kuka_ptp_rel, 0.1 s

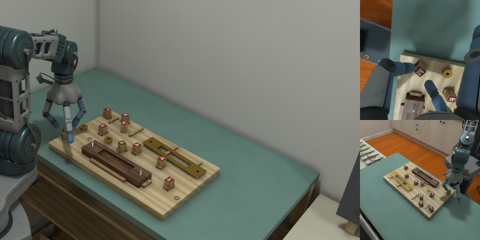R joints -30 -2 -4 124 0 60 55, 445 230 92, 0 0 -100, 92 -39 0, 36, tips 0 -28 157, 124 0 138, 0 27 157, -124 0 138. Torso joints 532. Camera -205 -935 956, 61 59 -53, 74 -67 10

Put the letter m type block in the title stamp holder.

PTP_REL {A1 0.06, A2 0.00, A3 0.93, A4 0.84, A5 0.02, A6 -1.77, A7 -0.09}
GRIP(36.9)
